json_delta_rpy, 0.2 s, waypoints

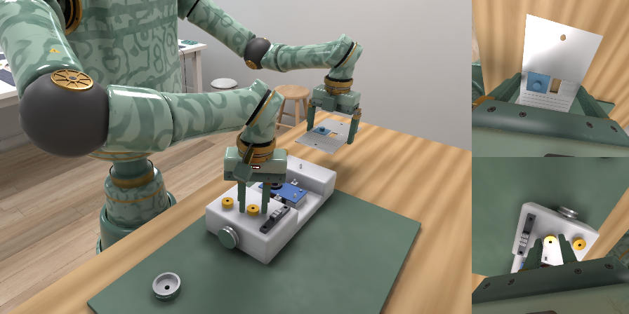R 429 -186 99, -1 0 -100, -97 -25 0, 32. L 543 159 118, 0 -1 -100, 94 -34 0, 106. Base. Camera 561 -682 513, -28 82 -51, 95 32 0

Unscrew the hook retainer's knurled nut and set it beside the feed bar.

{"right": {"position": {"x": -0.2, "y": -0.1, "z": 1.3}, "rotation": {"roll": 0.0, "pitch": 0.0, "yaw": 0.2}}, "left": {"position": {"x": -0.1, "y": 0.0, "z": 0.7}, "rotation": {"roll": 0.0, "pitch": -0.1, "yaw": 0.0}, "grip": 0.86}}
